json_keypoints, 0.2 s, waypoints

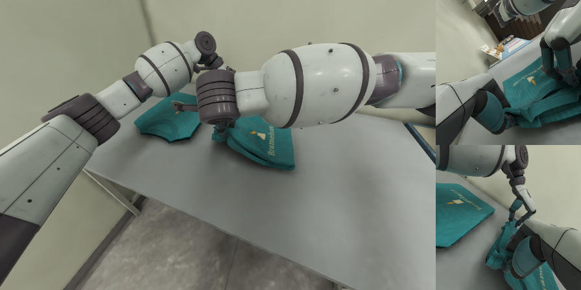R 664 -9 881, 14 -5 -99, 95 -28 15, 6, tips 21 40 153, 30 65 155, 6 68 155. L 838 -56 883, -3 -15 -99, 21 97 -15, 3, tips 20 -38 154, 25 -63 155, 5 -61 154. Base. Head 2 46. Camera 261 3 1222, 70 3 -72, 4 -100 0
{"right": {"points": [647.2, -3.6, 999.3, 651.8, -5.7, 878.7, 676.8, -13.0, 882.6], "thumb": [21.3, 40.1, 153.3], "index": [29.8, 65.5, 154.7], "middle": [6.3, 68.3, 154.8]}, "left": {"points": [841.6, -37.9, 1001.3, 840.6, -44.6, 880.9, 835.7, -67.2, 884.5], "thumb": [19.8, -38.2, 153.9], "index": [25.4, -63.4, 154.8], "middle": [4.8, -60.5, 153.8]}, "base": [0.0, 0.0, 0.000], "head": [0.039, 0.800]}

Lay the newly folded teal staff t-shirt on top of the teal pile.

{"right": {"points": [647.3, -3.8, 1001.2, 654.7, -6.8, 881.1, 673.7, -12.4, 884.1], "thumb": [24.0, 65.2, 144.3], "index": [29.3, 48.8, 147.7], "middle": [6.6, 59.3, 150.7]}, "left": {"points": [841.2, -38.0, 1002.4, 839.8, -46.3, 882.3, 835.6, -65.6, 885.4], "thumb": [23.9, -66.6, 144.7], "index": [28.7, -44.5, 147.1], "middle": [6.1, -53.6, 150.1]}, "base": [-0.1, 0.0, 0.001]}
